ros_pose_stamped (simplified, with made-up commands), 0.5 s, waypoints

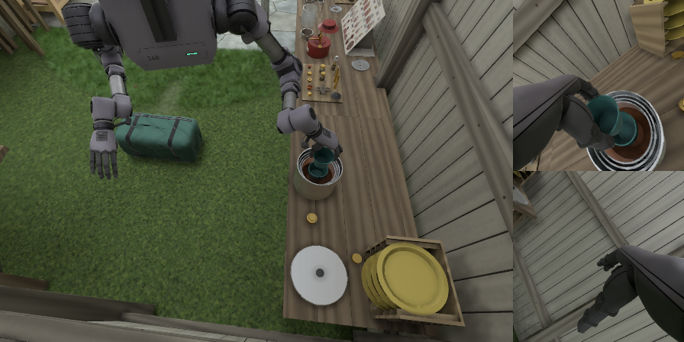R 284 -303 1094, 52 -19 -83, 84 26 47, 96, tips 15 -12 123, 26 105 124, 5 106 125, -16 106 122, -40 102 103. L 328 490 1039, 0 0 -100, -25 -97 0, 72, tips 15 -4 125, 25 -91 125, 5 -92 125, -12 -42 56, -28 -40 51. Base. Camera 838 154 1867, -50 7 -86, 16 99 -2
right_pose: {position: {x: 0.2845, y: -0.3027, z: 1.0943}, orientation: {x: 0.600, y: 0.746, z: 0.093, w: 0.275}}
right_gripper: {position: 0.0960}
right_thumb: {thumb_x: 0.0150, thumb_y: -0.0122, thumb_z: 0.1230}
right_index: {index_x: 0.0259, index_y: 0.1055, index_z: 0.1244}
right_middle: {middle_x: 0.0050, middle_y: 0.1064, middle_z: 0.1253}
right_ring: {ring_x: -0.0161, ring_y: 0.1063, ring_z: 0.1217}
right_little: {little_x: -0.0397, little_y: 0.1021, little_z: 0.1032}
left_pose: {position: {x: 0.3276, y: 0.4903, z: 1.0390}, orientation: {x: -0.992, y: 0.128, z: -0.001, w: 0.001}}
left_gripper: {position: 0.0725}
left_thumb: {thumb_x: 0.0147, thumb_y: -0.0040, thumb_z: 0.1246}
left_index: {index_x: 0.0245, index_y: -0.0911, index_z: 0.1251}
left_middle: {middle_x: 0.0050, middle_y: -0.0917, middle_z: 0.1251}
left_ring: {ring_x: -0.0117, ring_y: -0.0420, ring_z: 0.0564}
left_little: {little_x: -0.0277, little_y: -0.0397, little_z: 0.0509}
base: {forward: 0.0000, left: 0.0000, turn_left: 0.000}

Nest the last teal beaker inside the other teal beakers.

right_pose: {position: {x: 0.2845, y: -0.3028, z: 1.0943}, orientation: {x: 0.600, y: 0.746, z: 0.093, w: 0.275}}
right_thumb: {thumb_x: 0.0150, thumb_y: -0.0120, thumb_z: 0.1231}
right_index: {index_x: 0.0259, index_y: 0.1054, index_z: 0.1244}
right_middle: {middle_x: 0.0050, middle_y: 0.1063, middle_z: 0.1253}
right_ring: {ring_x: -0.0161, ring_y: 0.1062, ring_z: 0.1218}
right_little: {little_x: -0.0397, little_y: 0.1020, little_z: 0.1032}
left_pose: {position: {x: 0.3278, y: 0.4890, z: 1.0091}, orientation: {x: -0.992, y: 0.128, z: -0.001, w: 0.005}}
left_gripper: {position: 0.0577}
left_thumb: {thumb_x: 0.0161, thumb_y: -0.0188, thumb_z: 0.1246}
left_index: {index_x: 0.0236, index_y: -0.0824, index_z: 0.1259}
left_middle: {middle_x: 0.0050, middle_y: -0.0864, middle_z: 0.1254}
left_ring: {ring_x: -0.0116, ring_y: -0.0420, ring_z: 0.0564}
left_little: {little_x: -0.0273, little_y: -0.0394, little_z: 0.0514}
base: {forward: -0.0002, left: 0.0000, turn_left: 0.000}
